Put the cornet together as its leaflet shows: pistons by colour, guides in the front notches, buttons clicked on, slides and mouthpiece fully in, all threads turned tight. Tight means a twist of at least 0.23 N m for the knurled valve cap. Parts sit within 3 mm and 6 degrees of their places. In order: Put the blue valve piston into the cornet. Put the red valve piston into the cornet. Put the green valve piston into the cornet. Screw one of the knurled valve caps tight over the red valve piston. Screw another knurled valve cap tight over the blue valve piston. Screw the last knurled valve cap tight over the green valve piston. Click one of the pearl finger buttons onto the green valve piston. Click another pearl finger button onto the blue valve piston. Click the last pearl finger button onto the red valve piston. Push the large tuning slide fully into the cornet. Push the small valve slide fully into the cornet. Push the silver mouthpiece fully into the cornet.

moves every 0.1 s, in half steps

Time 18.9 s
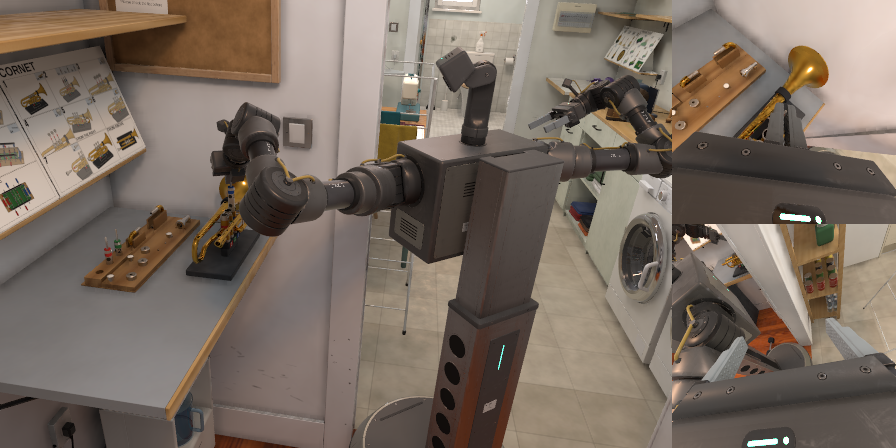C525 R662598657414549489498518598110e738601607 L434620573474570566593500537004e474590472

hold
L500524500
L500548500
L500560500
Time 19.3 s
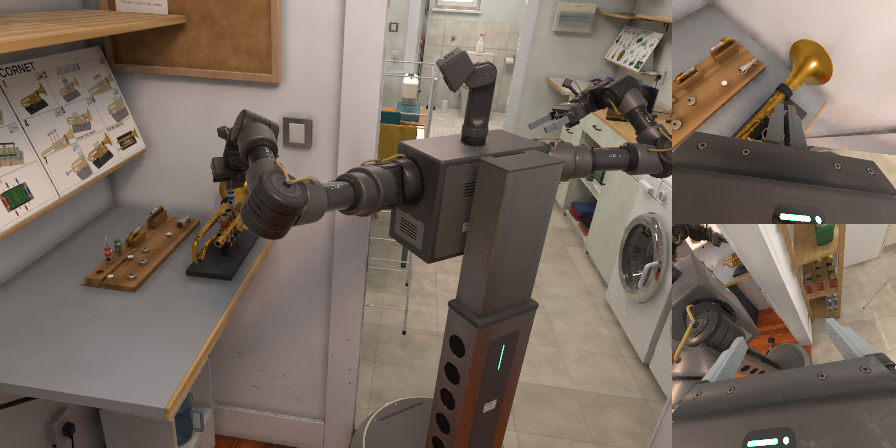C525 R663598658414549489498519598110e738601607 L434626573474571566593501537004e474592472

L500554498
L500542498
L500530500
L500522500
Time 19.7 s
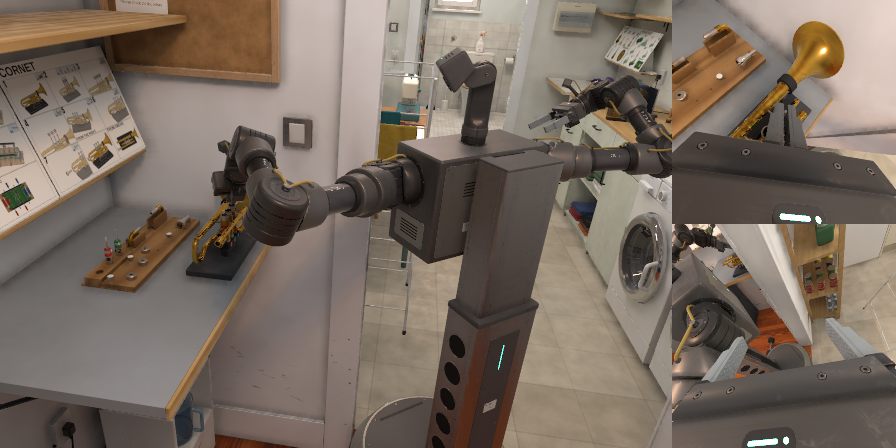C525 R662598657414549489498519598110e738601607 L434634573474570566593500537004e475595471

L500516500
hold
hold
hold
L500502500500500498512
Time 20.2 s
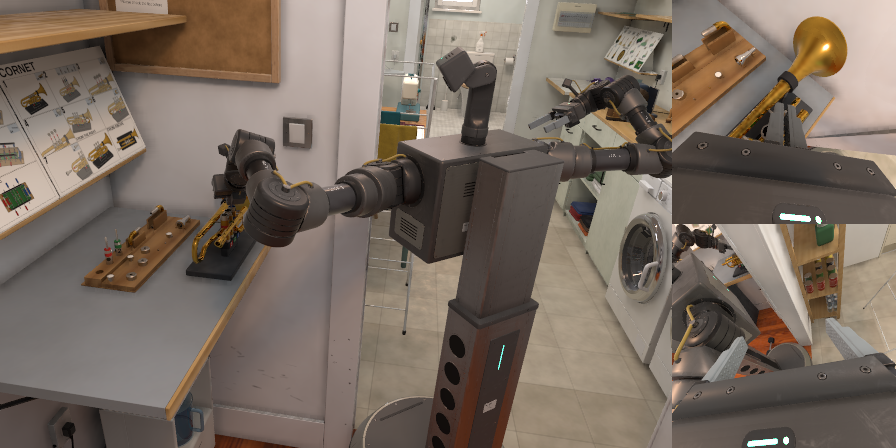C525 R663598657414549489498518598110e738601607 L434635573474570566593501537004e475595471

hold
hold
L500500500
hold
hold
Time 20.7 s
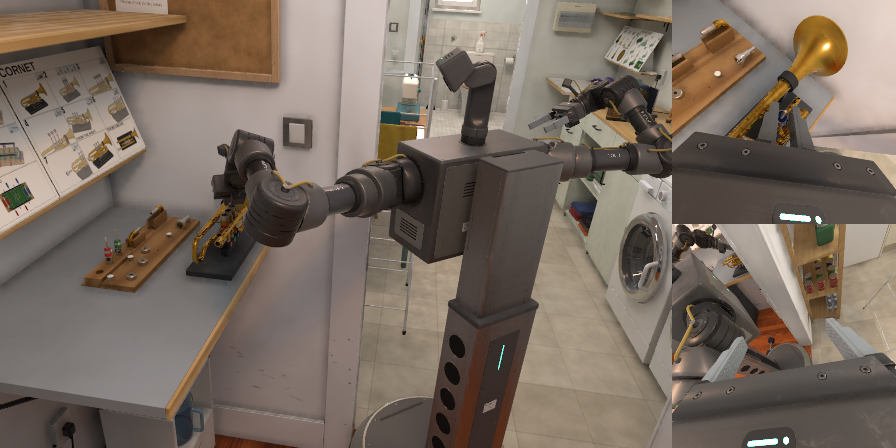C525 R662598657414549489498518598110e738601607 L434635573474571566593500537016e475595471

L498472498500498500500e494500506
L490448495498494500530e491490509
L463442482496488498500
L434458468496482496500
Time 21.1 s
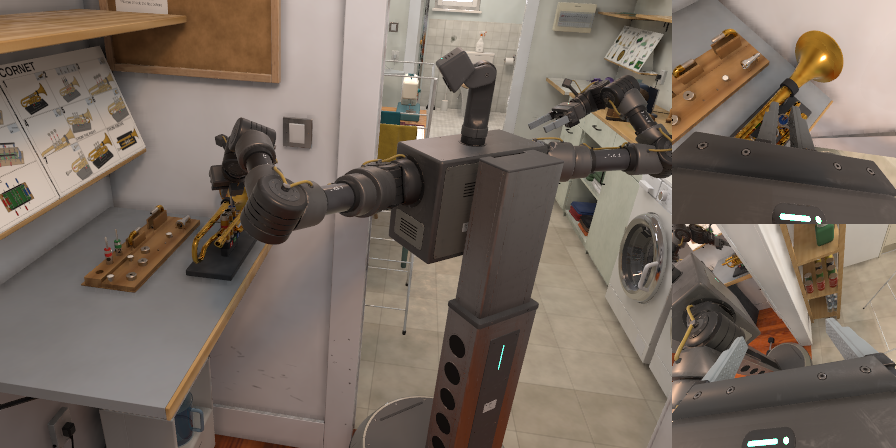C525 R662598657414549489498518598110e738601607 L432628572472571564592500540023e474593472

L409478456496478496500
L394494449496478496500
L390506447496478498500
L388512445496476498500
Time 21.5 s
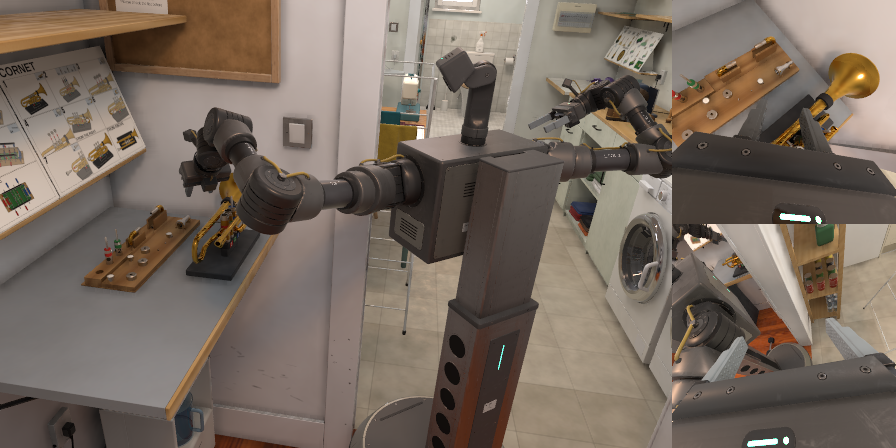C525 R662598657414549489498518598110e738601607 L413625563466574558585499552046e471590474

L388516445496476498500
L390518447496476498500
L388524447498476500500e470506526
L390526447498476500500e468508528
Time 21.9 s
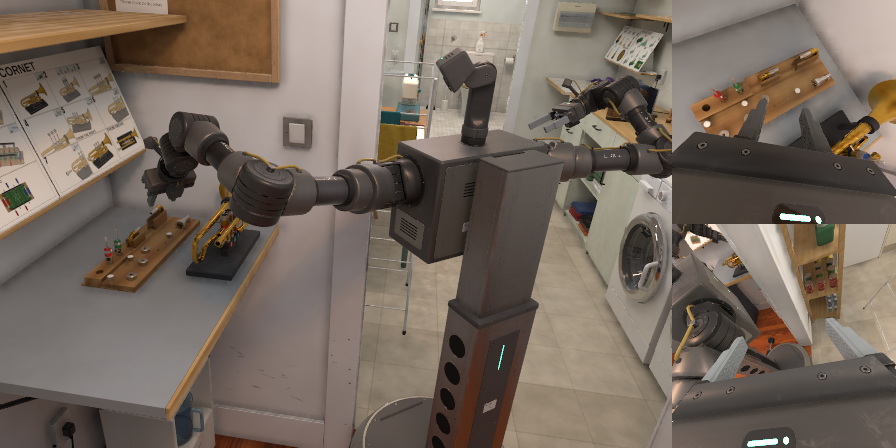C525 R663598658414549489498519598110e738601607 L392629553459576551576498565046e467589479

L392530447498476500500e464512532
L392532447496474500500e462512537
L401538450496474502500
L411540456498476502500
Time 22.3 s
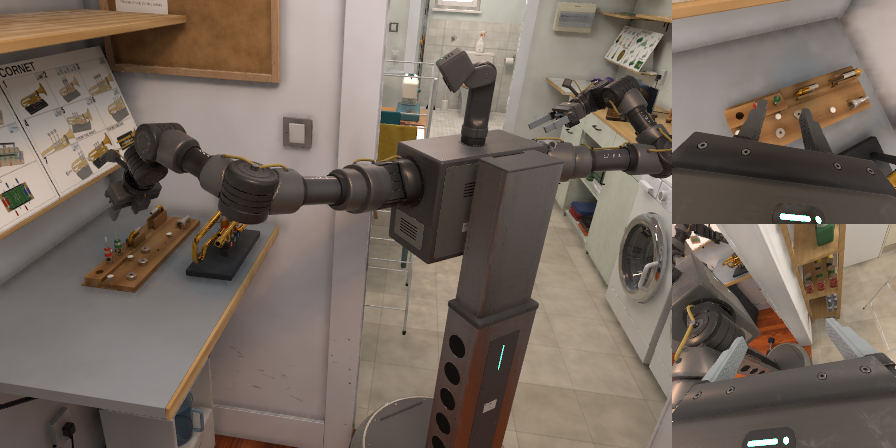C525 R662598657414549489498518598110e738601607 L372635543452577542565499576046e459592486

L434544466498478502500
L458542479498482502500
L479530489
hold
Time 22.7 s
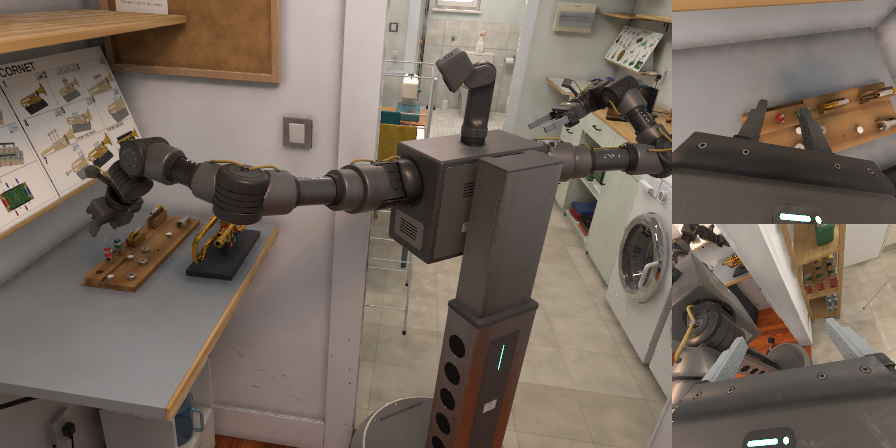C525 R662598657414549489498518598110e738601607 L362643538447577536556500583046e456594489

hold
hold
hold
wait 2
L500516502500500500482
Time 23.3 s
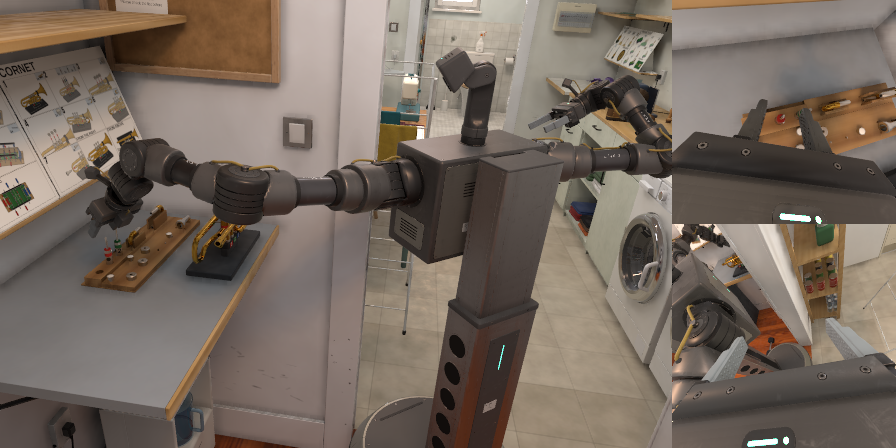C525 R662598657414549489498518598110e738601607 L362643538446576536556500583046e456594489

L500532504
L500540504502500498500
L500536502
L500526502
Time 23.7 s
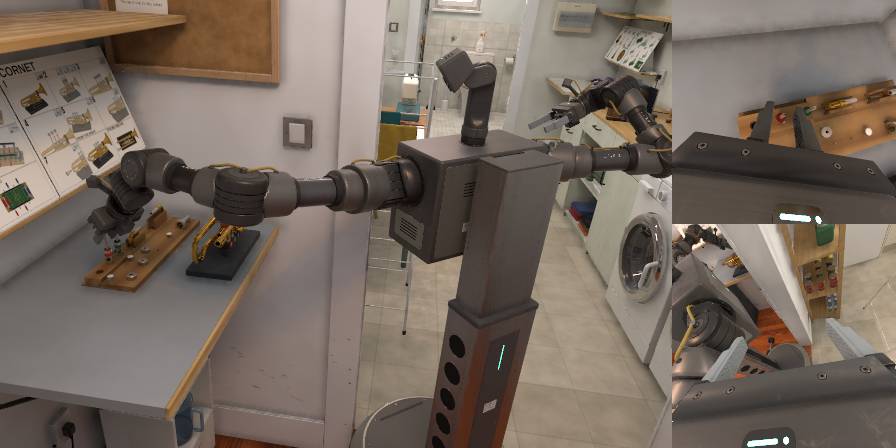C525 R662598657414549489498518598110e738601607 L362649539447577536556499583028e456596489

L502518502
L502510500
hold
hold
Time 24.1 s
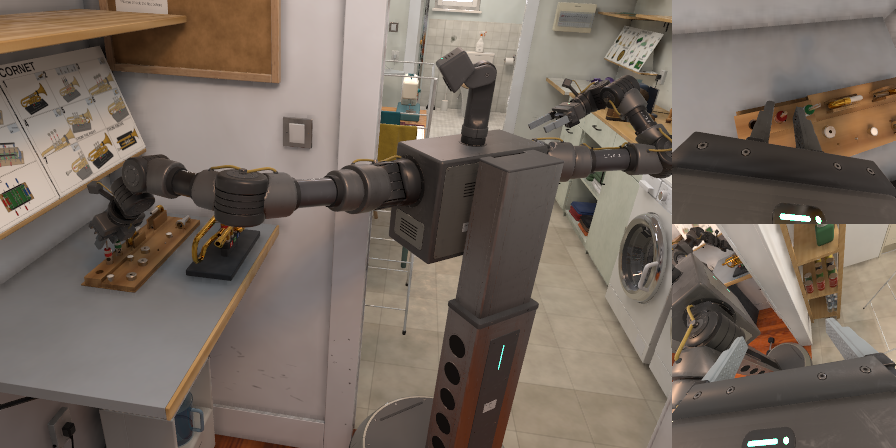C525 R662598657414549489498518598110e738601607 L362652539447577536556499583028e456596489

hold
L500498500500500500472
hold
hold
hold
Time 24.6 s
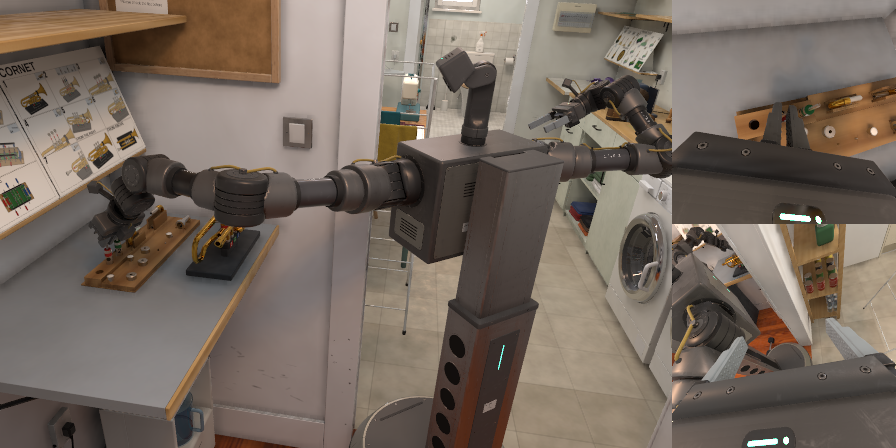C525 R662598657414549489498518598110e738601607 L362652539447577536556499583005e456596489

hold
hold
hold
hold
L500468500
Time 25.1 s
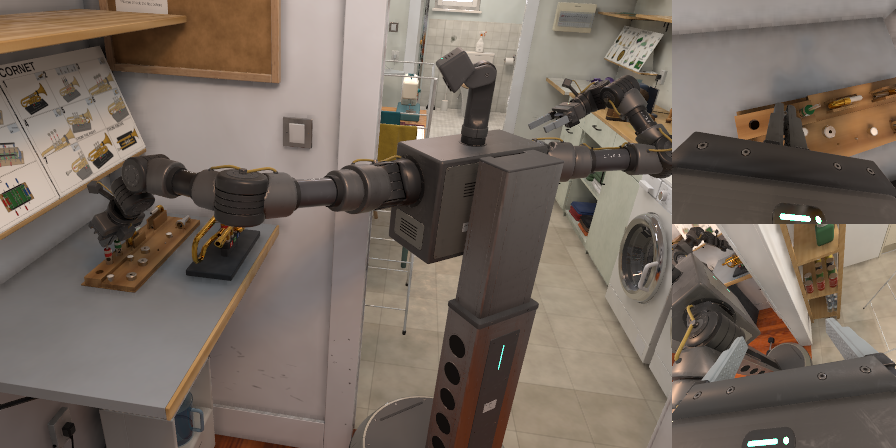C525 R662598657414549489498518598110e738601607 L362651539447577536556499583004e456596489

L506438502500502500500
L529420508500506500500e508484493
L557426518498512500500
L580432525498516500500
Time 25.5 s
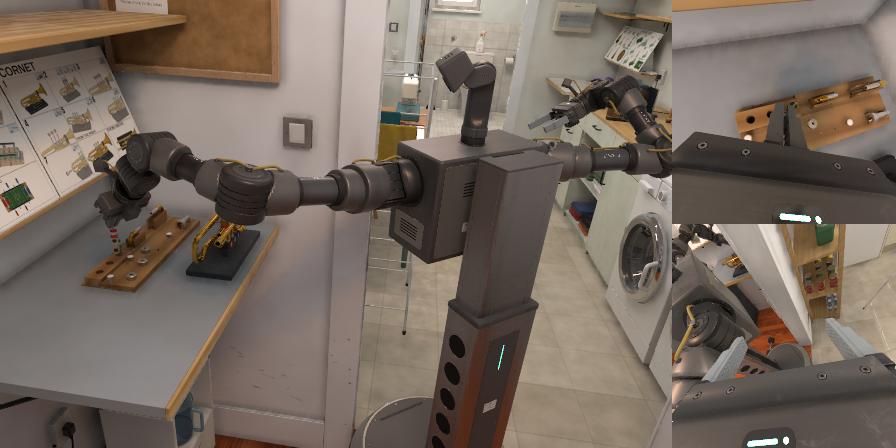C525 R662598658414549489498518598110e738601607 L369638541448577538560500580004e458593487

L594438528500518498500
L602444531500518498500
L606448533500518498500
L608452533500518498500
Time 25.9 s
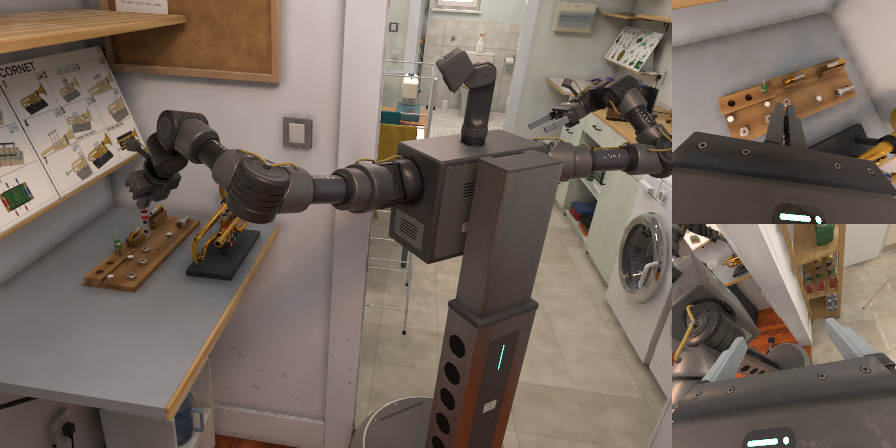C525 R662598657414549489498518598110e738601607 L388627546453577543568500573004e466588480

L608454533500518498500
L608456533500518500500e544472471
L610458533502518500500e544470475
L612462533502518498500
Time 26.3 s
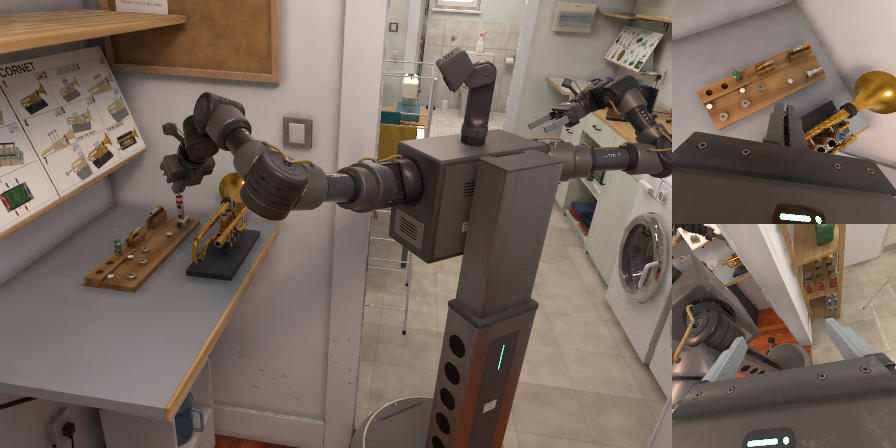C525 R662598657414549489498519598110e738601607 L409619552458577548576500565004e474583474

L613466535502518498500
L606474533502518500500
L598484532502518500500
L572504523500516500500
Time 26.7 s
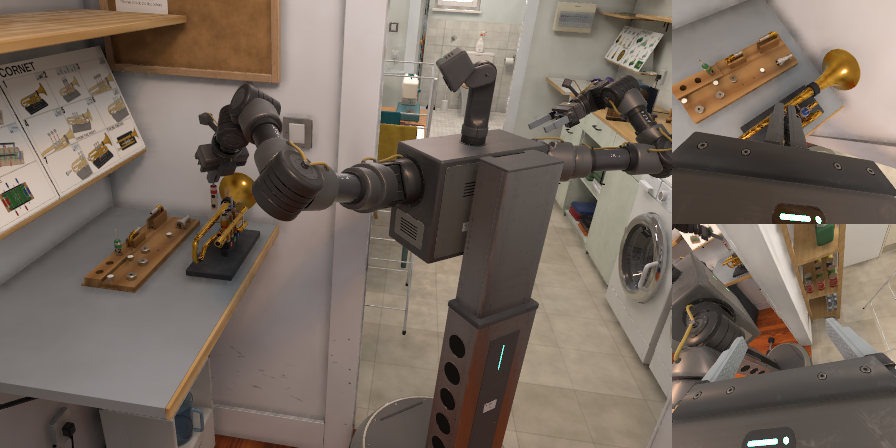C525 R663598658414549489498518598110e738601607 L428614558464577553583500556004e480582471

L545522515500512498500
L520522507
hold
hold
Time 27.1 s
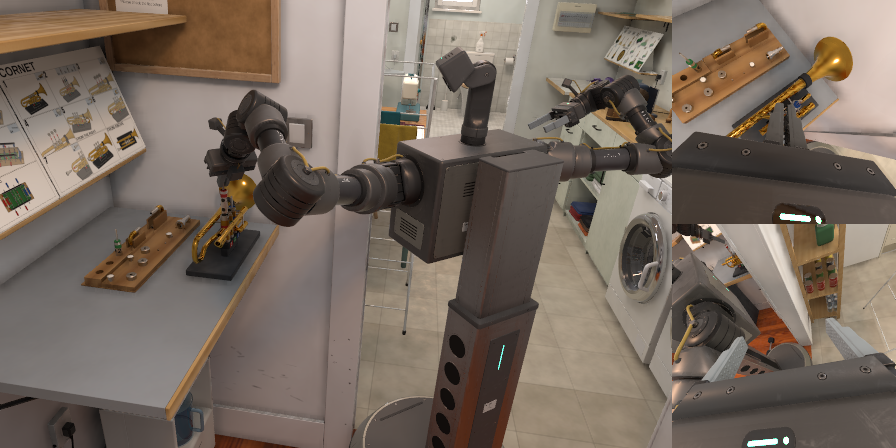C525 R662598657414549489498518598110e738601607 L432617559466577554585500553004e481584469

hold
hold
hold
hold
L498506500
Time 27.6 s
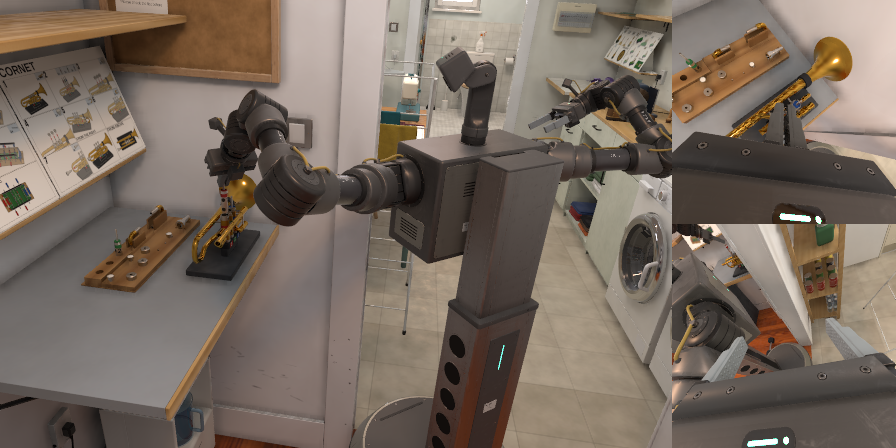C525 R662598657414549489498518598110e738601607 L432617560466577554585500553004e481583469

L498512500502502502500
L500516500
L500516500
L500512498
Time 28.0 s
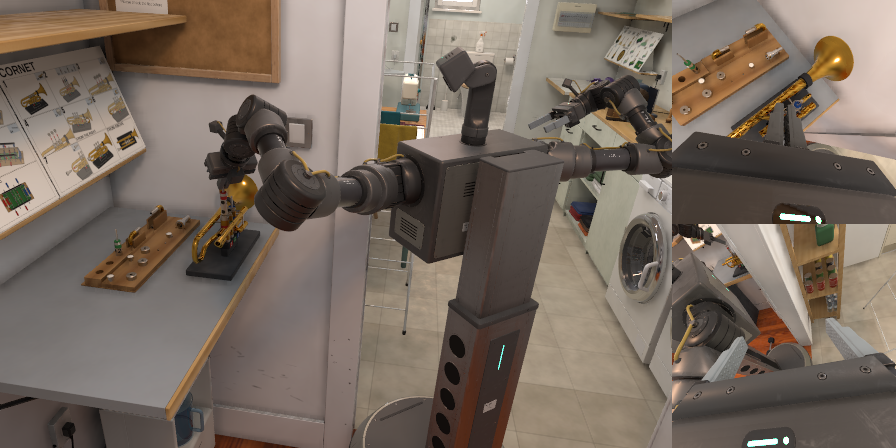C525 R663598657414549489498518598110e738601607 L432619560466575556585500552004e482586468

L500514500
hold
hold
hold
L498502500
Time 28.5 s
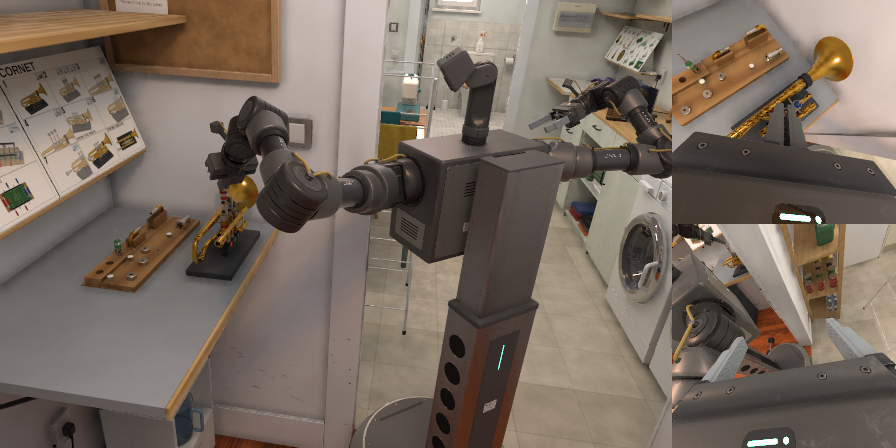C525 R663598657414549489498518598110e738601607 L432619559465575556585500552004e482586468

L498490500
L498488502
hold
hold
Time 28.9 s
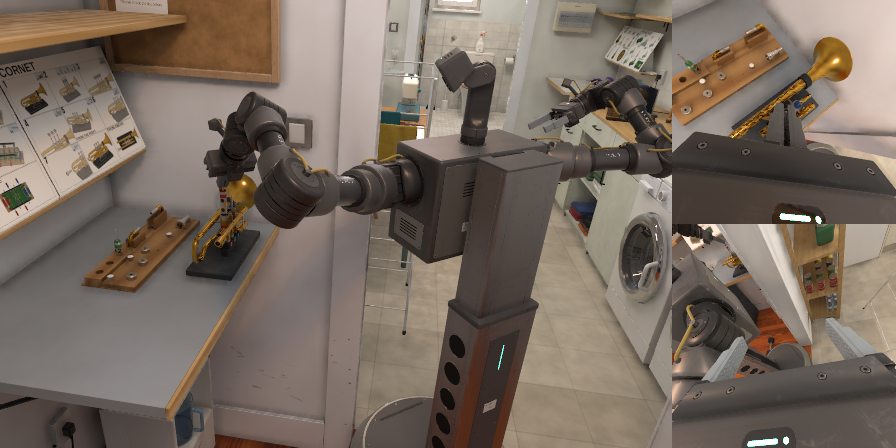C525 R662598658414549489498519598110e738601607 L432617560466576555585500552004e481584469

hold
hold
hold
hold
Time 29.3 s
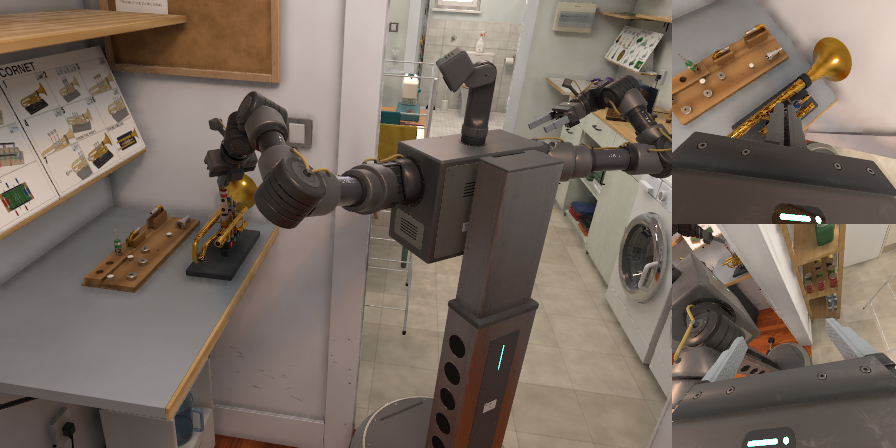C525 R662598657414549489498518598110e738601607 L432617560466576555585500552004e481584469

hold
hold
L500500498
L498500496
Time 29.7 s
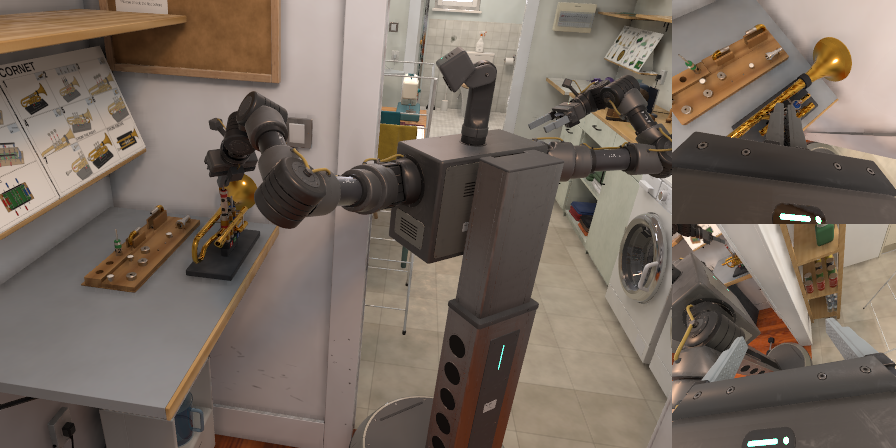C525 R663598657414549489498518598110e738601607 L432617560466576555585500552004e482584469

L498504496
L500510498
L502514500
L500516500
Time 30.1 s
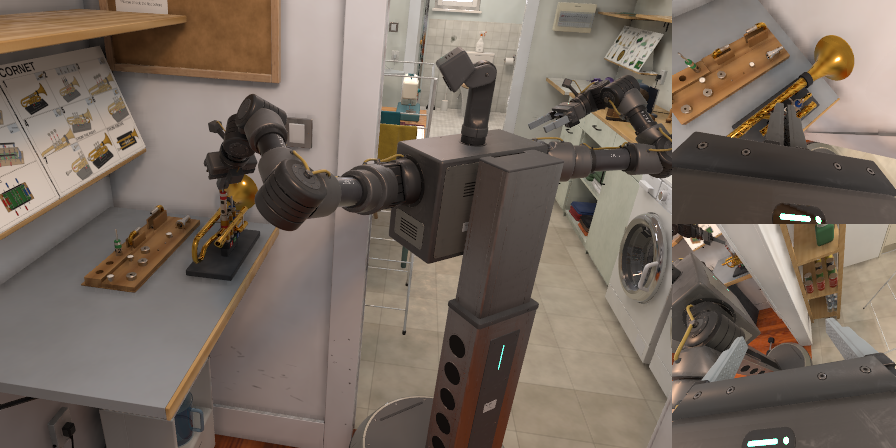C525 R662598657414549489498518598110e738601607 L432619559466576555585500552004e482585468

L500512500
hold
hold
hold
